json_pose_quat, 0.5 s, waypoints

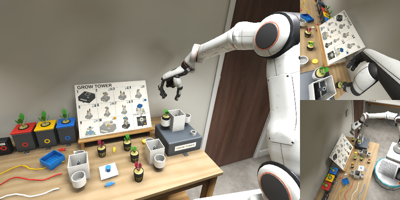R 709 110 265, 10 -8 -99, 65 76 0, 56, tips 21 27 177, 34 105 178, 9 105 177, -14 57 94, -30 55 85. Base. Camera -140 394 616, 90 -17 -39, -17 -98 3
{"arm": {"position": [0.709, 0.110, 0.265], "rotation": [0.059, 0.348, 0.935, -0.022], "gripper": 0.056, "thumb": [0.021, 0.027, 0.177], "index": [0.034, 0.105, 0.178], "middle": [0.009, 0.105, 0.177], "ring": [-0.014, 0.057, 0.094], "little": [-0.030, 0.055, 0.085]}, "base": [0.000, 0.000, 0.000]}

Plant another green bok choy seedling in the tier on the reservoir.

{"arm": {"position": [0.784, 0.071, 0.123], "rotation": [0.001, 0.088, 0.996, 0.002], "little": [-0.030, 0.056, 0.084]}}
